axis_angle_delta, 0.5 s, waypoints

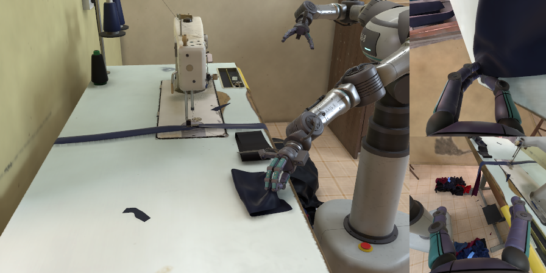R 269 -194 896, 34 83 -44, 93 -24 26, 83, tips 0 -50 96, 8 49 97, -8 49 97. L 498 525 789, 54 77 -33, -40 -11 -91, 0, tips 0 4 97, 8 -2 98, -8 -1 98. Camera 668 1215 1232, -5 -90 -43, -100 6 -1

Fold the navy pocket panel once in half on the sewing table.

right position: 0.0 0.0 0.0
left position: 0.4 -0.8 -0.8; rotation: -0.96 -0.17 0.21 6.4; thumb: 0.0 -0.6 -0.3; index: 0.0 0.5 -0.2; middle: 0.0 0.6 -0.3
